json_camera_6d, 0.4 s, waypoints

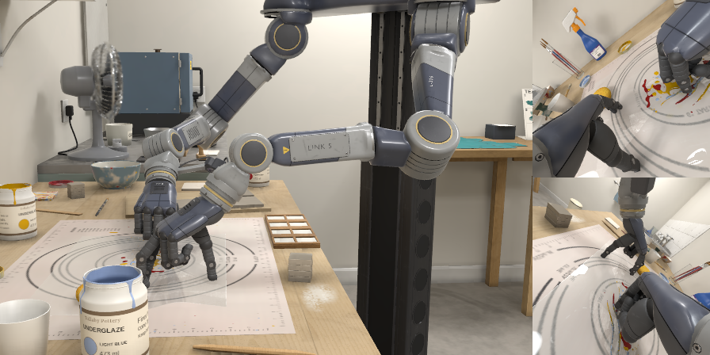R -189 141 1130, 1 100 -4, 7 -4 -100, 0, tips 21 44 81, 17 51 125, 6 43 74, -10 40 66, -22 39 60. L -145 164 997, -3 99 16, 95 -2 31, 96, tips 15 9 123, 23 -102 125, 6 -102 125, -10 -40 66, -22 -39 60. Base. Camera 1206, 0 -99 -17
{"right": {"position": [-0.189, 0.141, 1.130], "rotation": [0.997, -0.005, 0.074, 0.074, -0.039, -0.997], "gripper": 0.000, "thumb": [0.021, 0.044, 0.081], "index": [0.017, 0.051, 0.125], "middle": [0.006, 0.043, 0.074], "ring": [-0.010, 0.040, 0.066], "little": [-0.022, 0.039, 0.060]}, "left": {"position": [-0.145, 0.164, 0.997], "rotation": [-0.308, -0.165, 0.937, 0.951, -0.021, 0.309], "gripper": 0.096, "thumb": [0.015, 0.009, 0.123], "index": [0.023, -0.102, 0.125], "middle": [0.006, -0.102, 0.125], "ring": [-0.010, -0.040, 0.066], "little": [-0.022, -0.039, 0.060]}, "base": [0.000, 0.000, 0.000]}

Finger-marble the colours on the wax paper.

{"right": {"position": [-0.217, 0.138, 1.161], "rotation": [0.997, -0.006, 0.074, 0.074, -0.031, -0.997], "gripper": 0.000, "thumb": [0.021, 0.044, 0.081], "index": [0.018, 0.043, 0.123], "middle": [0.006, 0.043, 0.075], "ring": [-0.010, 0.040, 0.067], "little": [-0.022, 0.039, 0.060]}, "left": {"position": [-0.144, 0.170, 0.997], "rotation": [-0.309, -0.166, 0.937, 0.951, -0.025, 0.309], "gripper": 0.081, "thumb": [0.014, 0.004, 0.124], "index": [0.024, -0.102, 0.125], "middle": [0.006, -0.102, 0.126], "ring": [-0.010, -0.040, 0.066], "little": [-0.021, -0.039, 0.060]}, "base": [0.000, 0.000, 0.000]}
